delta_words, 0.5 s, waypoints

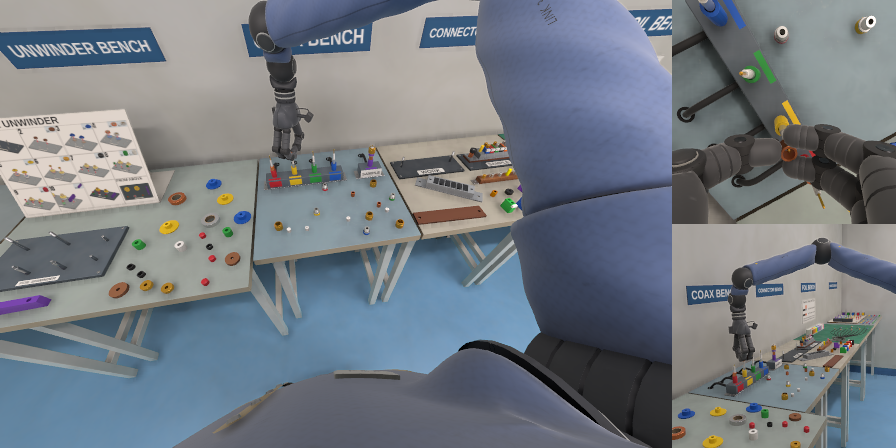R -156 451 690, -3 100 -9, -38 -10 -92, 0, tips 0 -13 158, 15 8 159, -15 10 160. Base. Camera 567, 0 77 64, 100 0 0

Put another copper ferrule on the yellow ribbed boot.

R right 1 down 39 away 1 tipaway 0t500503498i500498499m500497498 B500500500
